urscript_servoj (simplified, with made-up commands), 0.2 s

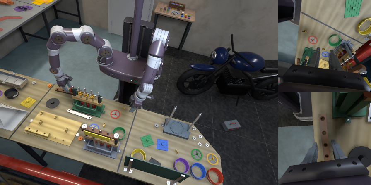R joints 58 44 31 95 14 25 11, 244 -436 54, -4 25 -97, 99 14 0, 46. L joints -1 5 31 114 31 30 -100, 378 126 241, 7 -25 -97, 97 26 0, 30. Torso joints 722. Base. Camera 976 208 1132, -64 -6 -77, -25 96 13
right: servoj([1.0076, 0.7629, 0.5341, 1.6548, 0.2470, 0.4333, 0.1833])
right: rq_move(129)
left: servoj([-0.0182, 0.0824, 0.5434, 1.9822, 0.5327, 0.5187, -1.7538])
left: rq_move(173)
set_torso([0.722])
set_base([0.000, 0.000, 0.0000])

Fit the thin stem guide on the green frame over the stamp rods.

right: servoj([1.0154, 0.7734, 0.5402, 1.6480, 0.2825, 0.4225, 0.2018])
set_base([0.000, 0.000, -0.0001])
